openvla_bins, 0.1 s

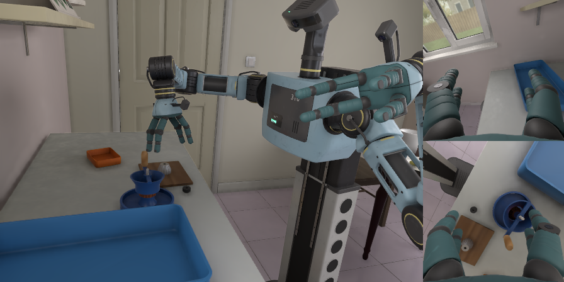R -122 7 926, 9 98 16, -65 18 -74, 112, tips 18 -66 131, 19 67 131, -19 66 131, -19 -66 131. L 172 -52 422, -89 29 -36, -39 -6 92, 112, tips 19 66 131, 19 -66 131, -19 -66 131, -19 66 131. Base. Camera 495, 7 -95 -31

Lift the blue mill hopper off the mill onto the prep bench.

122 130 122 124 153 134 255 128 128 128 128 128 128 128 128 128 128 128 128 128 128 128 128 128 128 255 128 128 128 128 128 128 128 128 128 128 128 128 128 128 128
